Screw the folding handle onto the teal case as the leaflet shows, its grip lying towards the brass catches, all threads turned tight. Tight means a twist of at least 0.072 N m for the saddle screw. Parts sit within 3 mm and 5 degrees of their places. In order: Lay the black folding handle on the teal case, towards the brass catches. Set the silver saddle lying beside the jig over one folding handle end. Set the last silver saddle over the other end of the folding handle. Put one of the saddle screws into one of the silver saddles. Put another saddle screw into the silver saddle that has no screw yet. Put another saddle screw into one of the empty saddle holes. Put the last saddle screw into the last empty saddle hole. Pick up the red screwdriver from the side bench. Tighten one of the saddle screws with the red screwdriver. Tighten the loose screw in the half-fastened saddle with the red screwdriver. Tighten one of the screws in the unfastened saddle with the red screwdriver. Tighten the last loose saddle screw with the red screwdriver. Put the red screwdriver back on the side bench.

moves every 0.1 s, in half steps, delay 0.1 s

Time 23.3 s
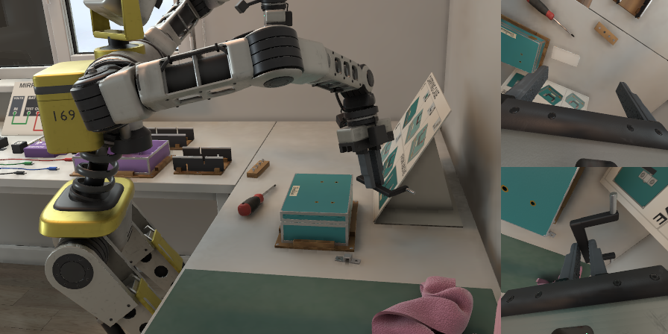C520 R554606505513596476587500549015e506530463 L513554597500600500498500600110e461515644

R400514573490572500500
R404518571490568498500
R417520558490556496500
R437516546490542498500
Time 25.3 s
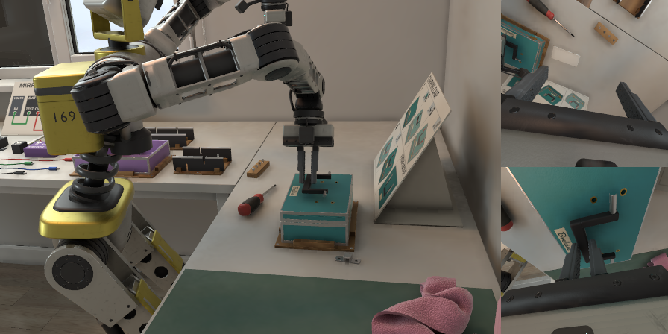C520 R524613526492593464597499477015e506532485 L513554597500600500498500600110e461515644

R500512500
hold
hold
R500500500500500500516
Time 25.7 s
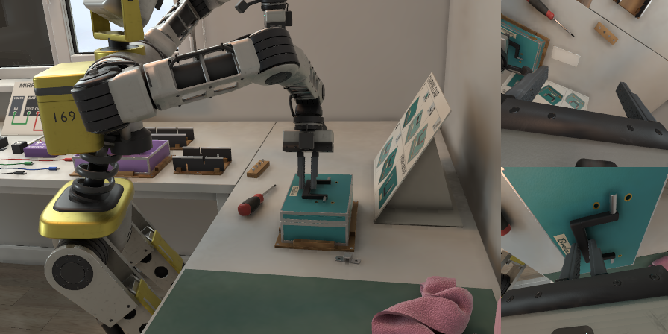C520 R524615526492593464597499477015e506534485 L513554597500600500498500600110e461515644

hold
hold
hold
R500490500
R500474500
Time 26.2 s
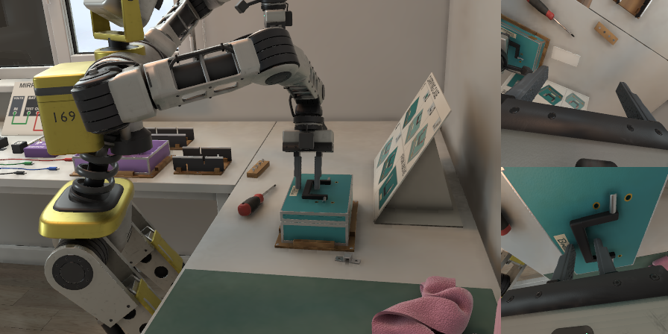C520 R524615526492593463597499477031e506534485 L513554597500600500498500600110e461515644

R504460490502502500500
R509454472506504498500
R519452447512506496500
R526454425516506494500
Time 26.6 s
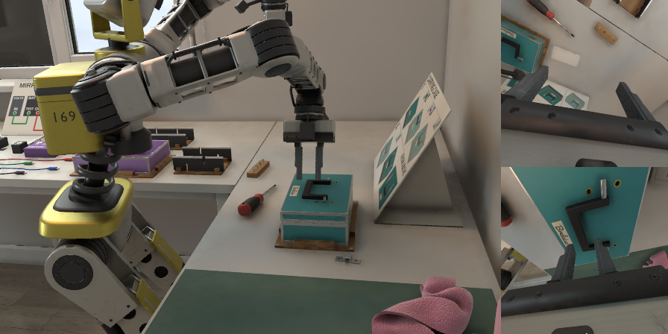C520 R525608523492594466597499475031e506529480 L513554597500600500498500600110e461515644

R530464409518508494500e485464390
R531482403518508494500
R534508405518510496500
R532540411520510495500
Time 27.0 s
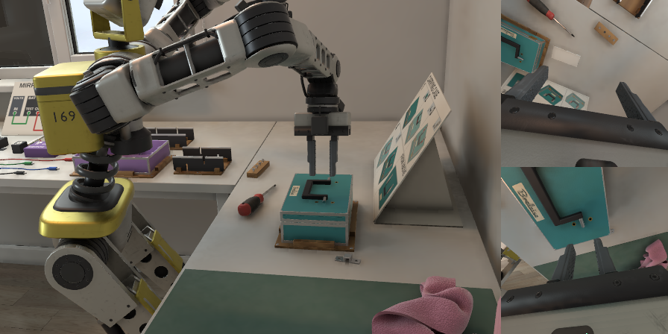C520 R531600505496598478595498470031e503521457 L513553597500600500498500600110e461515644

R526566423520510493500
R522582437518508494500
R519582451516508496500
R515570462514508498500
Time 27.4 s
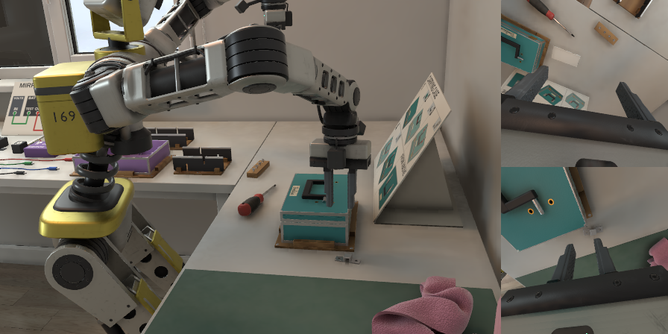C520 R537613488499600493593499463031e499529439 L513553597500600500498500600110e461515644

R509544474510504498500
R504518488
hold
hold
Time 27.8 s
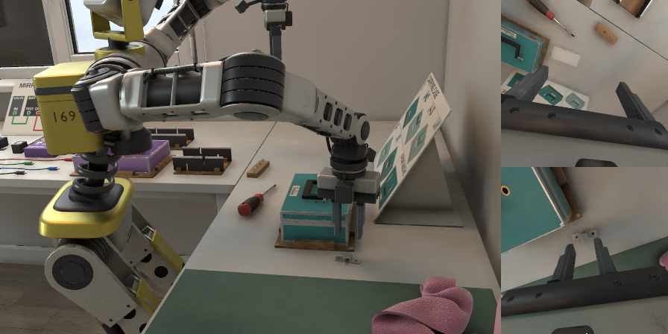C520 R539623482500600500592500460031e497536434 L513553597500600500498500600110e461515644

R500500500
R500512502e504498508
R500536502
R500548502
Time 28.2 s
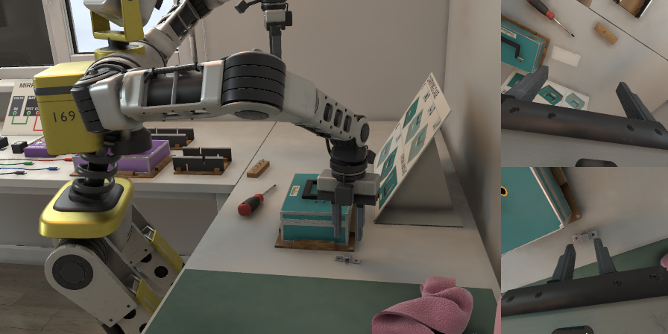C520 R539625483500600500592500460031e497536434 L513554597500600500498500600110e461515644

R500546500
R500536500500500498500
R500528500
R500518500
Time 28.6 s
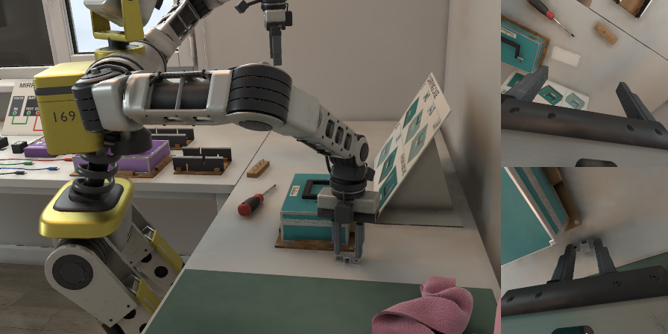C520 R539634483500600500592500460031e499541436 L513554597500600500498500600110e461515644

hold
hold
R500500502500500500469
hold
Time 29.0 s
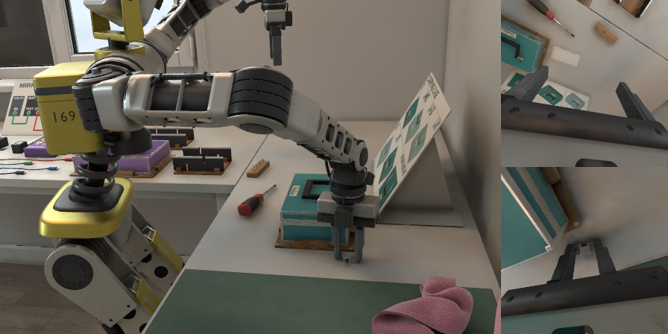C520 R539636483501600500592500460031e499542437 L513554597500600500498500600110e461515644

R500500500
hold
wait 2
R500482500
R500462500
